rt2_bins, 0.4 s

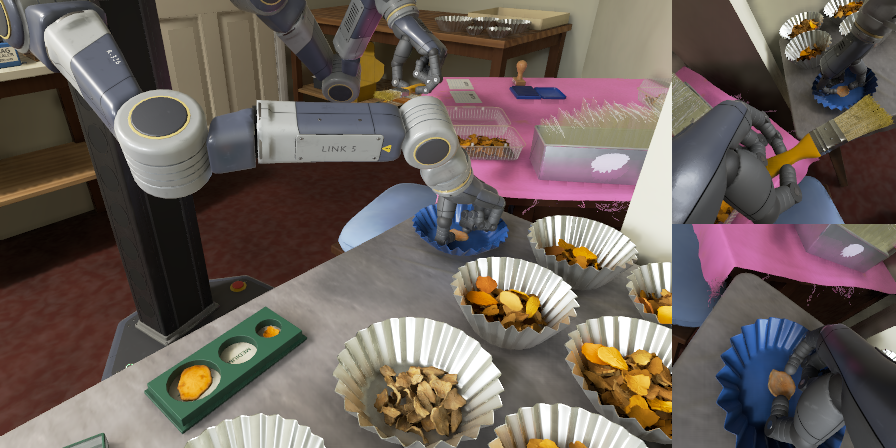R 588 75 0, 0 0 -100, 33 95 0, 13, tips 17 27 106, 18 67 107, 6 44 67, -10 40 59, -21 39 54. L 414 241 164, -1 -26 -97, -100 5 0, 4, tips 19 -33 106, 19 -58 108, 6 -45 62, -10 -43 56, -22 -42 51. Base. Camera 787 -550 405, -49 71 -51, 83 56 -2

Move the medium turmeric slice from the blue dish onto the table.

0 128 128 134 128 128 128 255 128 129 128 128 127 128 128 129 127 128 129 127 128 129 127 128 128 128 128 128 128 255 128 128 128 128 128 128 128 128 128 128 128 128 128 128 128 128 128 128
